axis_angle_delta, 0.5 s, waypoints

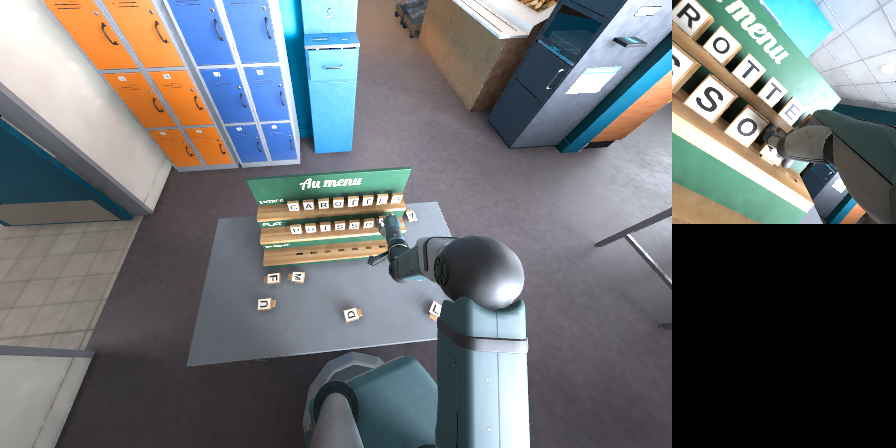R 295 596 111, 22 56 -80, 33 73 60, 0, tips 51 64 108, 21 43 63, 4 50 119. Base. Head 70 58. Camera -36 238 828, 18 50 -84, 94 -34 0

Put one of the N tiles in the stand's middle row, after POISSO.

position: 0.0 -0.1 -0.5; rotation: 0.64 -0.76 0.09 2.6; gripper: 0.0; thumb: -0.6 0.2 0.0; index: 0.0 0.0 0.0; middle: 0.1 -0.2 -0.1
base: 0.0 0.0 0.0
head: -0.1 0.0
